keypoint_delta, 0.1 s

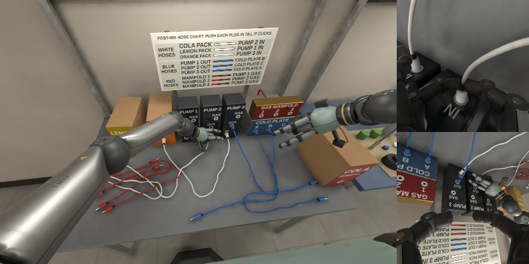R 327 410 401, -44 75 49, -74 1 -67, 25, tips 0 -22 129, 23 103 129, 0 21 130, -23 103 129. L 53 700 558, 49 81 31, -83 54 -11, 1, tips 0 10 129, 23 -79 145, 0 -8 131, -23 -79 145. Base. Camera 741, 0 75 67, 100 0 0

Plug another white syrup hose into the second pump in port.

R500500500504501504497501498t500500500i500501500m500499500r500500500 L499499501492506500507496502t500511501i500483490m500490499r500482489 B500500500
